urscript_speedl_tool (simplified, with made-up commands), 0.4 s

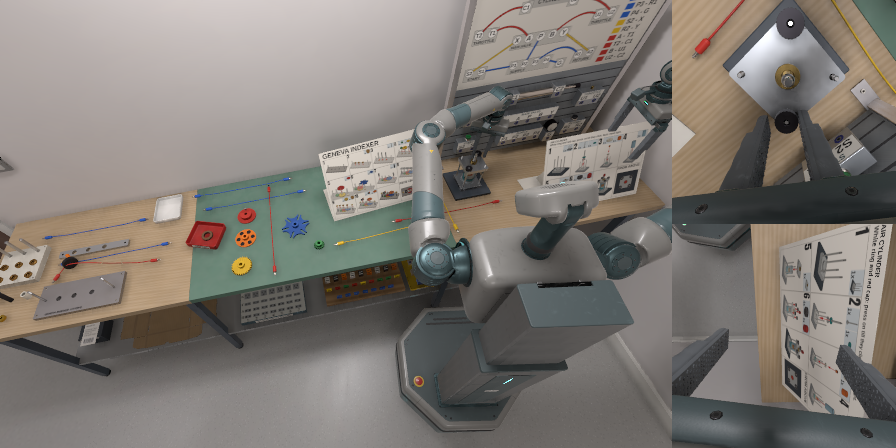R 903 848 881, 0 100 0, -2 0 100, 128. L 522 1037 1063, -1 100 0, -91 0 41, 34. Base. Camera 1192, -7 82 57, 100 8 0

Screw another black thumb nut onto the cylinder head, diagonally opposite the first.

right: speedl(in_tool([0.002, -0.002, -0.001, 0.00, 0.00, 0.00]), a=5)
right: rq_move(1)
left: speedl(in_tool([0.001, 0.000, 0.001, -0.01, 0.01, -1.94]), a=5)
left: rq_move(187)
set_base([0.000, 0.000, 0.000])
